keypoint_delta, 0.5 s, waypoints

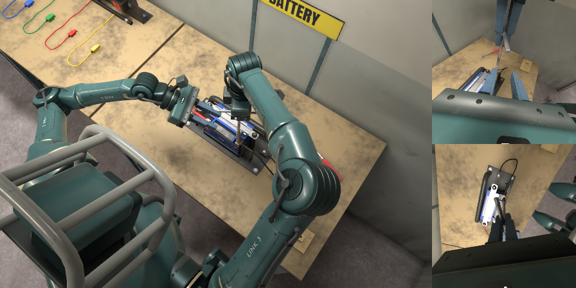R 38 790 419, 0 100 -1, -9 -1 -100, 7. L -34 827 423, 86 42 -27, -30 0 -95, 30. Base. Camera 1861, -3 92 39, 100 4 0

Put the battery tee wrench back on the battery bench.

R499489490481501487515501514 L504502499 B500500500
